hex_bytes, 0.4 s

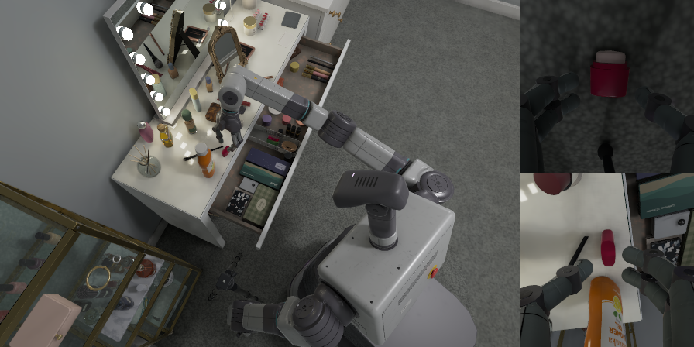R -106 903 491, -15 96 -23, 82 0 -57, 28, tips 0 -23 145, 12 22 147, -12 22 147. L -28 1693 -152, 1 100 0, -73 0 68, 53, tips 0 36 145, 12 -35 147, -12 -35 147. Camera 1727, 2 92 38, 100 -2 0

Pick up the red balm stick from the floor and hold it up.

801800800800800800C6D8008008008008008008008008007F880C8CE8008008009F08007EB80080082980080082E800
